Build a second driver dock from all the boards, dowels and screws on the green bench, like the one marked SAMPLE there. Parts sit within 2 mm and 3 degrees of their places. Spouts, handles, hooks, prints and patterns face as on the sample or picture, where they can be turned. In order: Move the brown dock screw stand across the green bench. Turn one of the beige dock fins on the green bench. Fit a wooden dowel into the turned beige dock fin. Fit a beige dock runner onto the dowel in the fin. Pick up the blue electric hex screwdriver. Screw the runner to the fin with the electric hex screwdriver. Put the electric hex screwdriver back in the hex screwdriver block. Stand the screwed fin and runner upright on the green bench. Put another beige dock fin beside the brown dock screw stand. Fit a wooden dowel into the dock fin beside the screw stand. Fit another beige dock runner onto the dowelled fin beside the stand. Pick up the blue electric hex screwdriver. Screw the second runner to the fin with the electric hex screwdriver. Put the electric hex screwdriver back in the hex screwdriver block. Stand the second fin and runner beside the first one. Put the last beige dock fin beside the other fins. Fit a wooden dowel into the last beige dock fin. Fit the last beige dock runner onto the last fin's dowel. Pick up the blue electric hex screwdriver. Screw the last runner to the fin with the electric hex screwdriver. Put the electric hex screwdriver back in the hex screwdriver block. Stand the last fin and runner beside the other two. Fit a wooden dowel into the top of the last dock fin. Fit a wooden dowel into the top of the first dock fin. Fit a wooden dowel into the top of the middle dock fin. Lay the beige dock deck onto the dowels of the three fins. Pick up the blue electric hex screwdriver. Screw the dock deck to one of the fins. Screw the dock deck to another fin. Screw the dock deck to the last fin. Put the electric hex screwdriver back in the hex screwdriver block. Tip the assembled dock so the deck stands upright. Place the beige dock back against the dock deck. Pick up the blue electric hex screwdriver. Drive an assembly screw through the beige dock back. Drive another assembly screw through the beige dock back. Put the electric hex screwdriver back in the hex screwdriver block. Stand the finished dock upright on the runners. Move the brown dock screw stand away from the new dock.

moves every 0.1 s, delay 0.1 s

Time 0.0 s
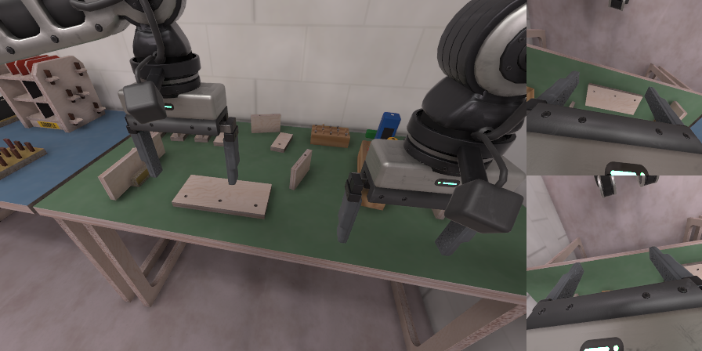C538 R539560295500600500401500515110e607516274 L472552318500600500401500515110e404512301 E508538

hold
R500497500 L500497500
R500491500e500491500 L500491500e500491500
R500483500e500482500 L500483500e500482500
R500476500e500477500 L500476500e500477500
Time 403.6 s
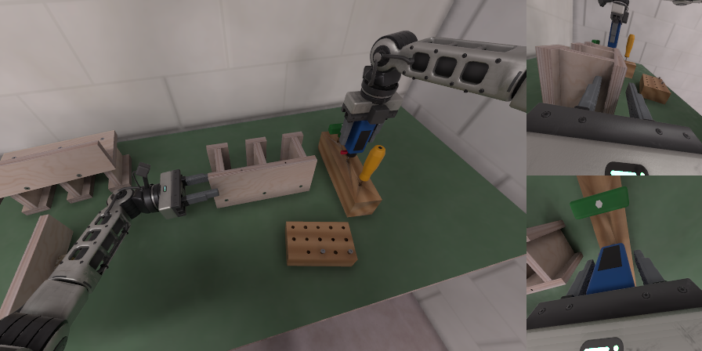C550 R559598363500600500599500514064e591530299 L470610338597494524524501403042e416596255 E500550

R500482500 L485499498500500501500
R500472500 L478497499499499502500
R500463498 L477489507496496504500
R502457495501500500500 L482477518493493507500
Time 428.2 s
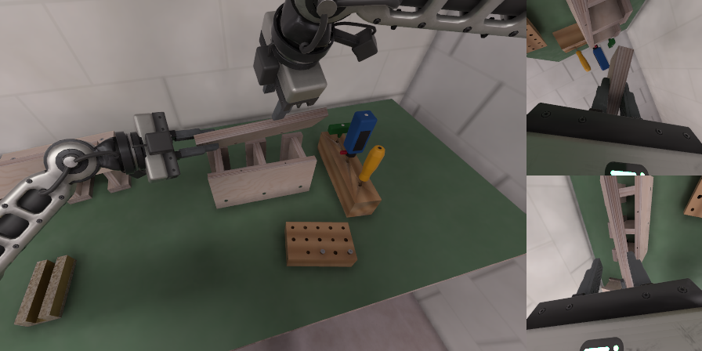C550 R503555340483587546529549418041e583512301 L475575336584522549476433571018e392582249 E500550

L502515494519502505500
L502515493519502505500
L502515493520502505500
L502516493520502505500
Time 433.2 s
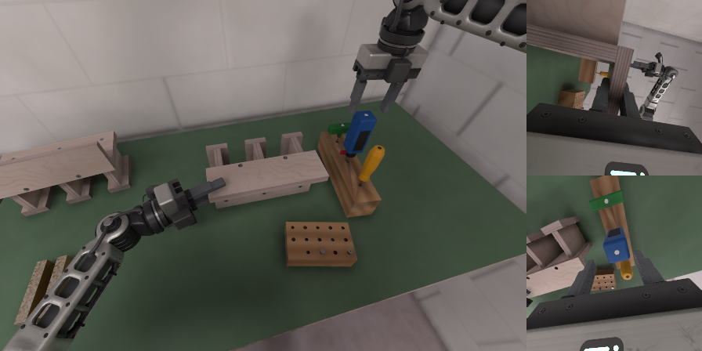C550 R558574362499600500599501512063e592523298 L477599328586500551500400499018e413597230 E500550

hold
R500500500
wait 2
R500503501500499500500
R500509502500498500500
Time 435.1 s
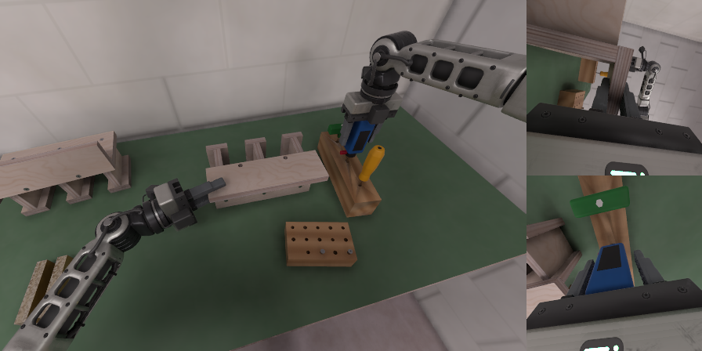C550 R559598363500600499599500516063e591534299 L477599328586500551500400499018e413597230 E500550

R500500500500500500460
R500500500500500500460
R500500501500500500490
R500500501500500500490
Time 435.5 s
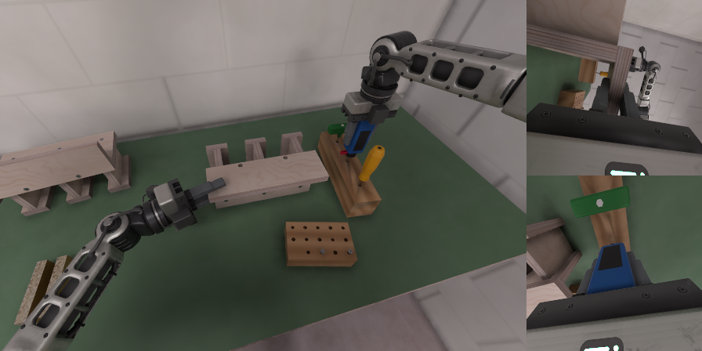C550 R559598363500600499599501516042e591534300 L477599328586500551500400499018e413597230 E500550

R500500500500500500490
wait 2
R500499501
R500493501
R500485500e501489501
R499472500 Le504503499
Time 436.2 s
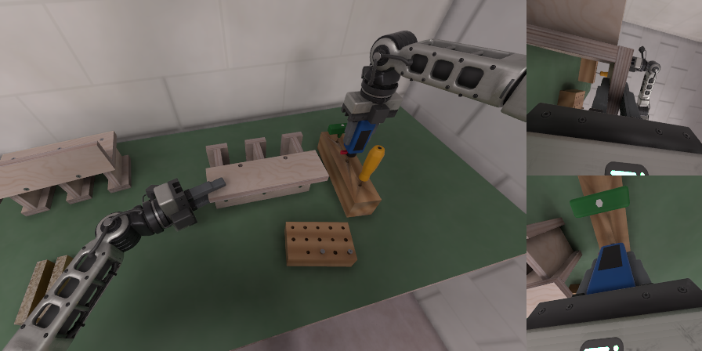C550 R559597363500600499599501517042e591532299 L477599328586500551500400499018e413597230 E500550

R499463500
R498457497500501500500
R496458491500503500500
R491463479500506500500
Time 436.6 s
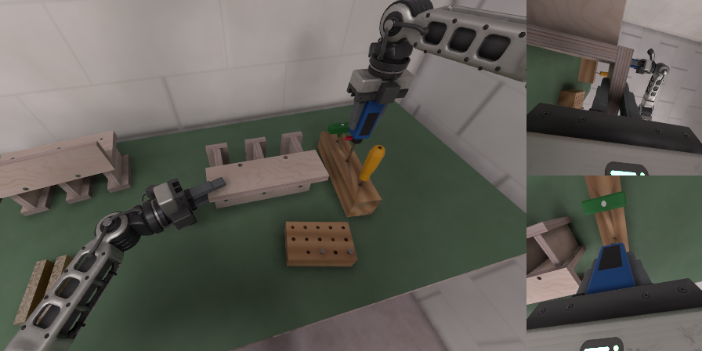C550 R558581362500600499599500515042e592523298 L477598328586500551500400499018e413597230 E500550

R485470467500508500500
R481479456500510500500
R478487450500511500500
R477493447499511500500
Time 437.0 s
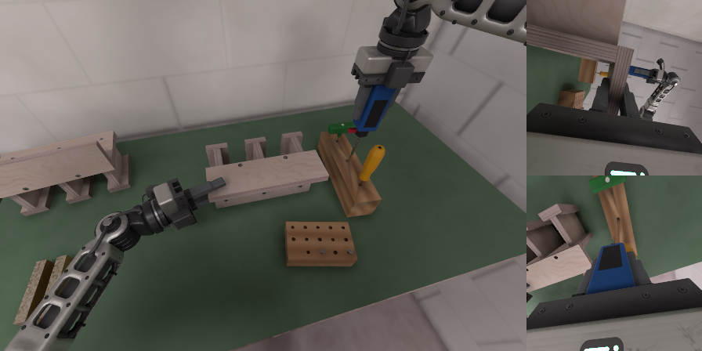C550 R552570347500600500600500503042e600519292 L477598328586500551500400499018e413597230 E500550

R477497447499511500500
R477500447499511500500
R477503447500511500500
R476506447500511500500
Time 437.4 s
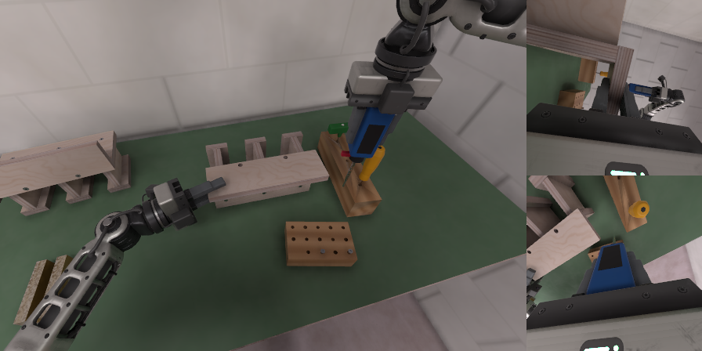C550 R542569325500600500599500487042e605518289 L477598328586500551500400499018e413597230 E500550

R476510448499511501500e498498501
R478517452499511501500
R481523458499510500500
R486524469499508500500
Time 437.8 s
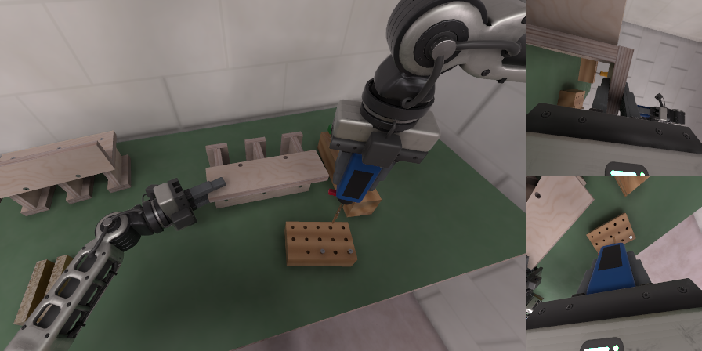C550 R532576302500600500595500470042e603519290 L477599328586500551500400499018e414597230 E500550

R491521482500505500500
R496514492500503500500
R499506498
R500501500
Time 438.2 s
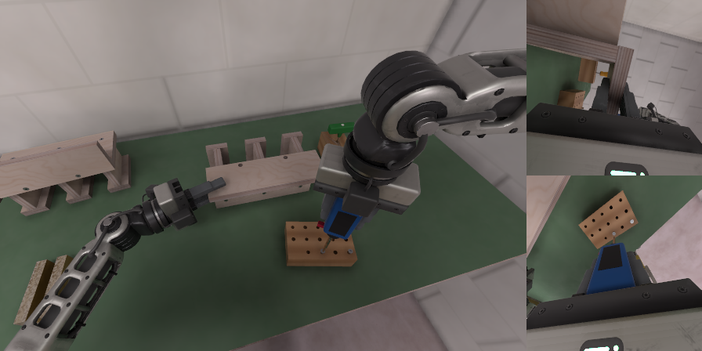C550 R530582297500600500594500465042e601522292 L477599328586500551500400499018e414597230 E500550

hold
hold
R501500502
R502502504
R502504505
